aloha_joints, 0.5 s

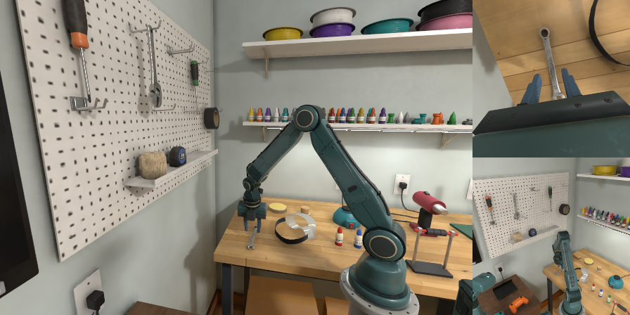R joints 25 31 114 14 28 -123, 372 -243 48, 0 -24 -97, -100 -1 0, 40. Camera 260 576 509, 21 -96 -20, -98 -22 1
[0.434, 0.545, 1.988, 0.253, 0.488, -2.146, 0.36]

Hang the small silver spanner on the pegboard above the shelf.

[0.441, 0.559, 1.989, 0.246, 0.476, -2.141, 0.36]
